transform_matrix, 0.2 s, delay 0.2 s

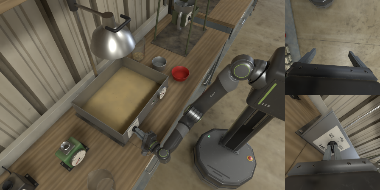R 495 -570 951, -22 -97 -13, -50 0 87, 10. L 641 234 954, 0 0 -100, 0 100 0, 110. Camera 853 -257 1953, -47 -35 -81, -56 83 -3
right matrix: 0.839 -0.497 -0.220 0.495 -0.255 -0.002 -0.967 -0.570 0.480 0.868 -0.128 0.951; gripper: 0.010
left matrix: -1.000 0.000 -0.003 0.641 0.000 1.000 0.002 0.234 0.003 0.002 -1.000 0.954; gripper: 0.110

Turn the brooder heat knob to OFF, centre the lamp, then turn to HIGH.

right matrix: 0.854 -0.465 -0.234 0.491 -0.263 0.003 -0.965 -0.570 0.450 0.885 -0.120 0.951; gripper: 0.034
left matrix: -1.000 0.000 -0.001 0.641 0.000 1.000 0.001 0.234 0.001 0.001 -1.000 0.955
